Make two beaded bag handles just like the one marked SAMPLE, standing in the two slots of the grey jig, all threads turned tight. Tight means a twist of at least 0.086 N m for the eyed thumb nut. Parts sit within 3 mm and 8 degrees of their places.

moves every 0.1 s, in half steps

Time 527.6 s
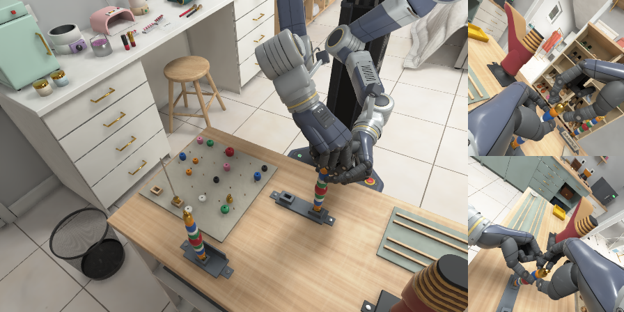C545 R533616353499600500577500436023t515528624i524566626m506566625r490540566l479539560e529598435 L534625353407518468468500595006t516467624i516438625m507455563r490457556l478459551e573612472

R501498502500416500500t500505500i500494500m500495500
R499498503500432500500
R499498503500450500500t500505500i499493500m500495500
R500498504500474500500t500505500i499493500m500495500
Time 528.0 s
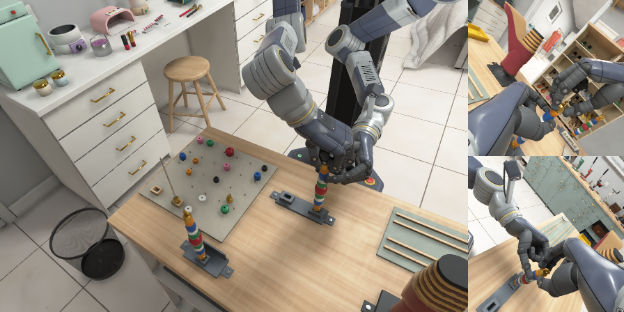C545 R533616353499600500597501478013t515532625i524560626m506560625r490540566l479539560e522581428 L534625353407518468468500595006t516467624i516438625m507455563r490457556l478459551e573612472

R502498504t501500500m501495500
Rt500501500i500497499m501500500
Rt501507498i499496498m500499499r500500499l500500499
Rt501513496i499495498m499497498r500500497l500500497
R501500502500504500500t502515495i499493497m499494497l501500497
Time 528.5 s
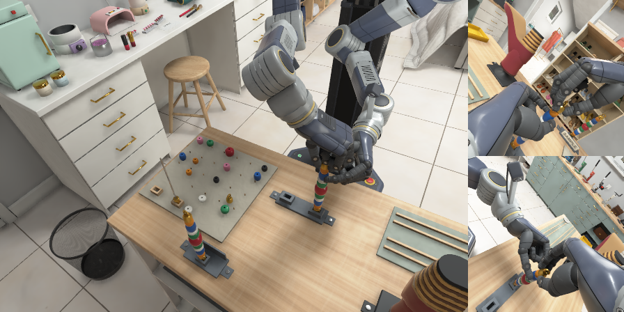C545 R533616353499600500598501478010t515533624i524558626m506559625r490540565l479539559e521579428 L534625353407518468468500595006t516467624i516438625m507455563r490457556l478459551e573612472

R501498502500522500500i499492497r500500497
R502498504500544500500r500500497l501501497
R502498504500566500500e535580529
R502498504500580500500r500500497l500500498
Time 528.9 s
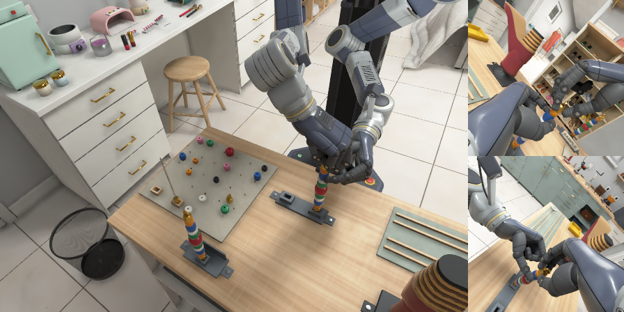C545 R533616353500600500586500449008t515535624i525557626m506559625r490540561l479540555e526592432 L534625353407518468468500595006t516467624i516438625m507455563r490457556l478459551e573612472

R502498504500588500500r500500497l500500498
R503498501500592500500
R503498501498594501500
R503498501500596500500m500494497r500501498l500501498e545530527
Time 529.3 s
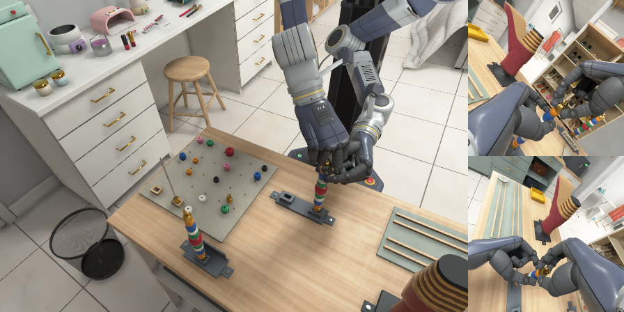C545 R533616353500600500532500405008t515535624i525557626m506559625r490540558l479540553e534606440 L534625353407518468468500595006t516467624i516438625m507455563r490457556l478459551e573612472

R503498501500596500500
R503498501501594502500
R503498501501594502500r499502499l500501499
R503498501501596502500
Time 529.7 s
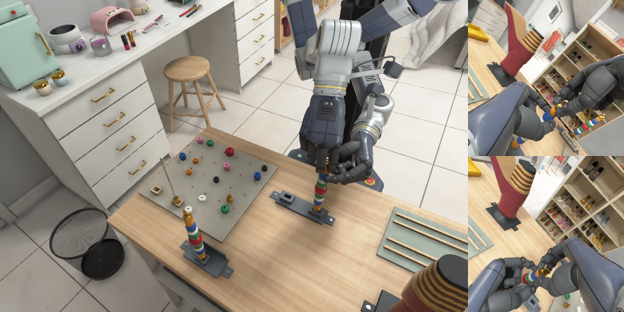C545 R533616353501600500461500408008t515535624i525557626m506558625r490541556l478541551e543607443 L534625353407518468468500595006t516467624i516438625m507455563r490457556l478459551e573612472

R503498501501596502500
R501498502501594502500
R501498502500592500500
R501498502500588500500
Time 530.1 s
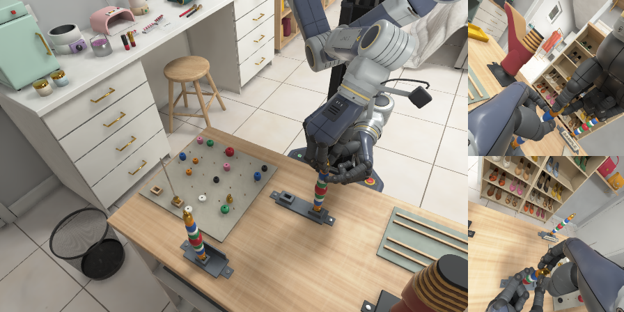C545 R533616353500600499410500457008t515535624i525557626m506558625r490542556l478542551e550596437 L534625353407518468468500595006t516467624i516438625m507455563r490457556l478459551e573612472

R501498502500574500500
R501498502500558500500t502511497i498493498m500495498r500501500
R500496504500536500500t501505499i499497499m500498499
R500498504t500499500i500501500m500501500r500499500
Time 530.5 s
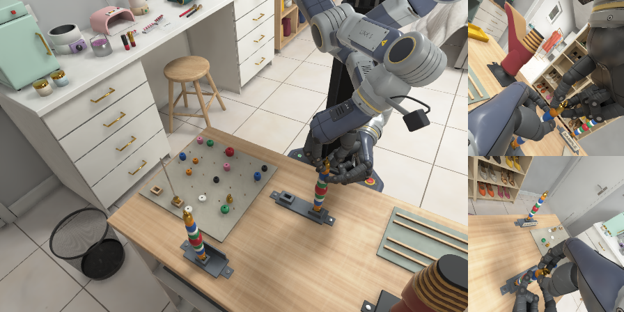C545 R534616353500600500400500500009t515534624i525557626m506559625r490543556l478542551e550579430 L535625353407518468468500595006t516467624i516438625m507455563r490457556l478459551e573612472

Rt500499500i500502500m500502500r500499500
Rt500498500i500503500m500503500
Rt500497500i500504500m500504500
Rt500495500i500507500m500504500r500499502l500499501
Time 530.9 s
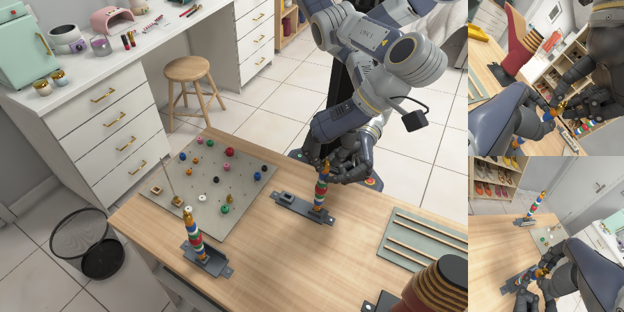C545 R534616353500600500400500501017t515531624i525562626m506563625r490542556l478542551e550579430 L535625353407518468468500595006t516467624i516438625m507455563r490457556l478459551e573612472

Rt500497500i499505500r500499506l501498505
Rr500499506l500499504
Rm500501501r500499503l501498504
Rr500500502l500499504
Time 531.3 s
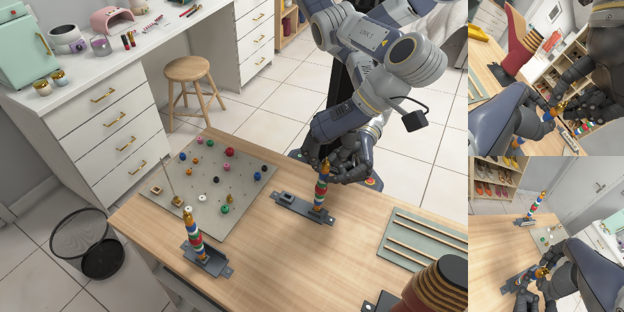C545 R534616353500600500400500501022t515528624i524566626m506565625r490540562l479539556e550579430 L535625353407518468468500595006t516467624i516438625m507455563r490457556l478459551e573612472

Rm500501500r500500502l501499504
Rr500500502
Rr500500502
Rr500500502
hold
R499498503500486500500
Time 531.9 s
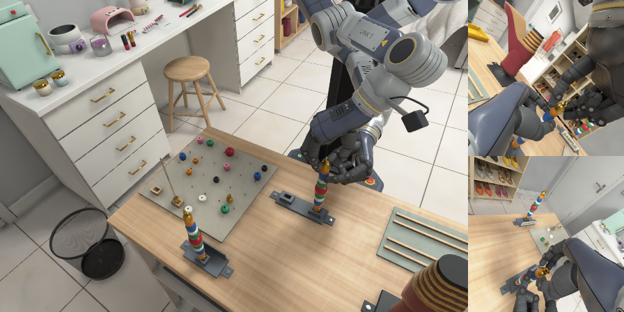C545 R534616353500600500400500501022t515528624i524566626m506566625r490540565l479539559e550579430 L535625353407518468468500595006t516467624i516438625m507455563r490457556l478459551e573612472

R499498503500466500500
R501498502500444500500
R499498503500424500500
R500500504500414500500
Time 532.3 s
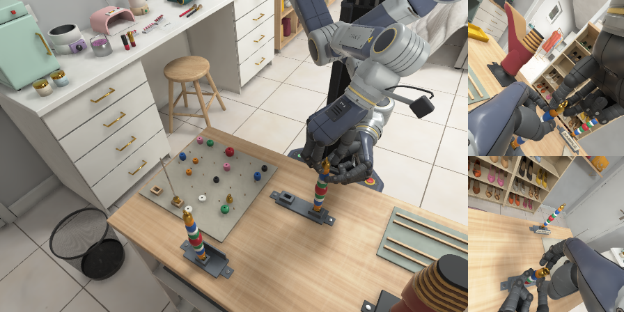C545 R534616353500600500408500460022t515528624i524566626m506566625r490540566l479539559e550594436 L535625353407518468468500595006t516467624i516438625m507455563r490457556l478459551e573612472

R500500504500410500500
R499498503500406500500
R496498502500404500500
R499498503500404500500e474522511
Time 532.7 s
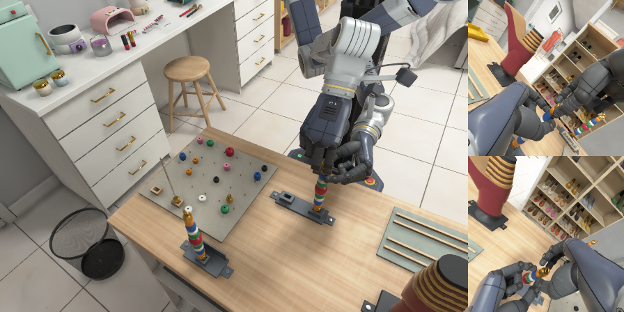C545 R533616353500600501457501410022t515528624i524566626m506566625r490540566l479539559e544606442 L535625353407518468468500595006t516467624i516438625m507455563r490457556l478459551e573612472

R499498503500406500500
R499498503500406500500
R498498501499406498500
R498498501499404498500
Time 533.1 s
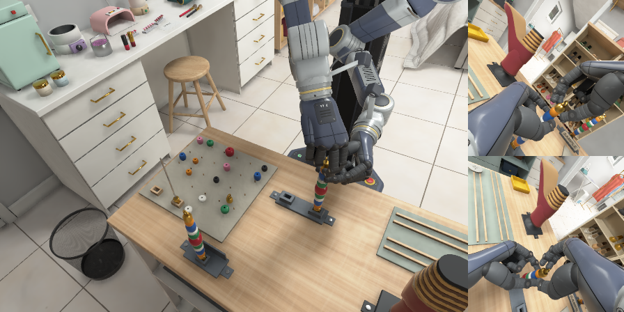C545 R533616353499600500528500404022t515528624i524566626m506566625r490540566l479539559e536606440 L534625353407518468468500595006t516467624i516438625m507455563r490457556l478459551e573612472

R499498503499404498500
R501498502500406500500
R501498502500410500500
R500498504502420499500t500505500i500493500m500495500
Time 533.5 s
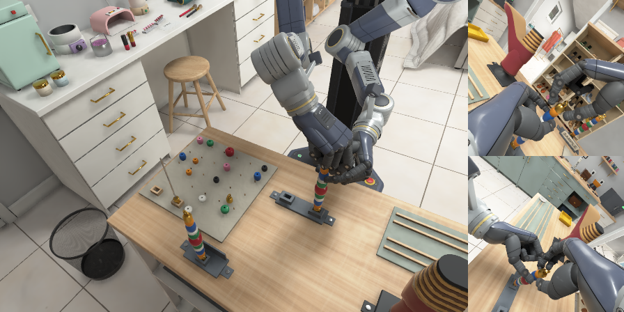C545 R533616353499600500584500446022t515528624i524566626m506566625r490540566l479539559e526593432 L534625353407518468468500595006t516467624i516438625m507455563r490457556l478459551e573612472

R500498504502436499500
R501498502499456498500t500505500i500493499m500495500
R501498502499478498500t500505500i500493499m500495500
Rt500500499i500498500m500495500
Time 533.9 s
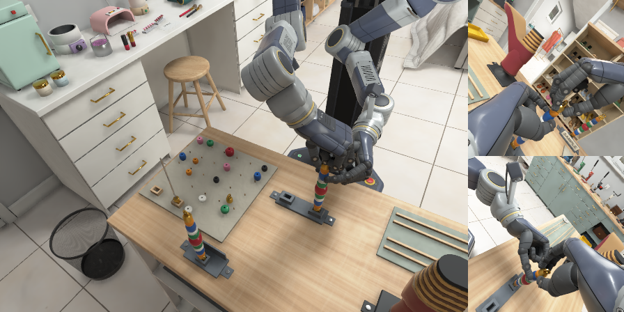C545 R533616353500600500598500478012t515532625i524558626m506560625r490540566l479539559e521579427 L534625353407518468468500595006t516467624i516438625m507455563r490457556l478459551e573612472

Rt500503499m500499500
Rt501509497i499497498m500498498r500500499l500501499
Rt501514496i498495497m500497497r500500497l500500497
R502498504498508501500t501510497i499496498m500497498l501500497
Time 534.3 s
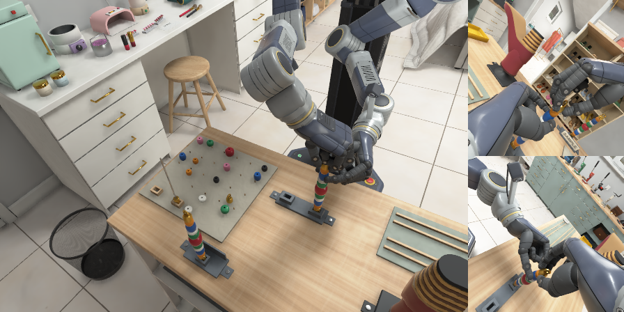C545 R533616353500600500597500478010t515534624i524558625m506560625r490540564l479539557e521579427 L534625353407518468468500595005t516467624i516438625m507455563r490457556l478459551e573612472

R502498504498526501500i499495499m500496498r500500497l501501497
R502498504500548500500t500508498m500495498r500500497l501501497
R502498504500572500500e537578528
R501498502501586502500t501510497m500494498r500500497l500500498
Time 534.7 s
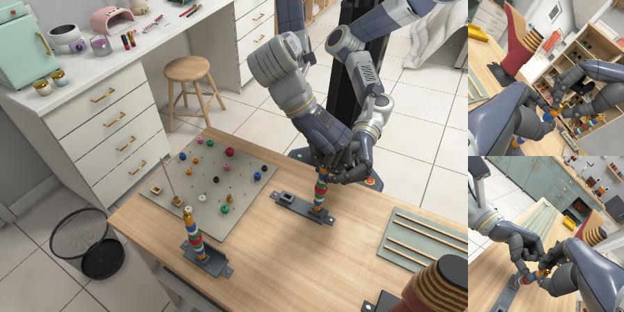C545 R533616353500600500579500438010t514534624i524557625m506560625r490540560l479540554e527593432 L534625353407518468468500595006t516467624i516438625m507455563r490457556l478459551e573612472

R501498502501592502500t502512496i499495498m499493497l500500498
R501498502500594500500r500501497
R501498502500594500500l500501498
R503498501500594500500m500493497
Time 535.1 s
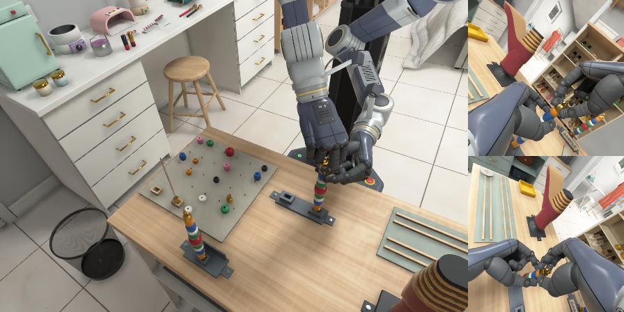C545 R533616353500600500518500402009t515535624i524557625m506560625r490541557l479540552e535606440 L534625353407518468468500595006t516467624i516438625m507455563r490457556l478459551e573612472

R503498501500596500500r499501499e545512514
R501498502500596500500
R501498502501594502500
R501498502501594502500r500501499l500501500
